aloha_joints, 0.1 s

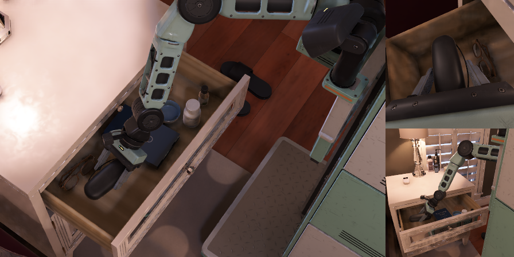R joints -32 83 27 85 -15 -16 145, 573 414 684, 12 66 -74, 98 -18 0, 69. Torso joints 695. Camera 57 910 2216, 23 -43 -87, -82 -56 6
[-0.563, 1.445, 0.464, 1.478, -0.256, -0.273, 2.525, 0.63, 0.695]

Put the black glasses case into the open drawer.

[-0.559, 1.583, 0.484, 1.351, -0.288, -0.269, 2.494, 0.54, 0.695]
